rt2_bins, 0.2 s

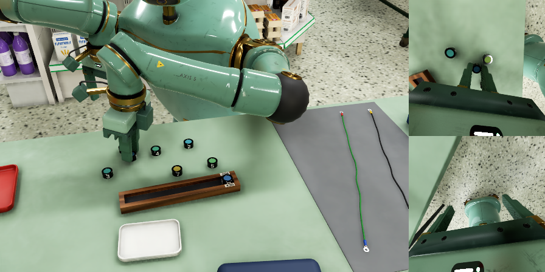R 474 -25 18, 0 0 -100, 0 -100 0, 110. L 609 134 20, 0 -11 -99, -97 -22 2, 20. Camera 1061 577 522, -68 -40 -61, -50 87 -2

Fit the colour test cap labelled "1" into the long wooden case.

0 128 128 128 128 128 128 0 129 128 135 128 128 128 218
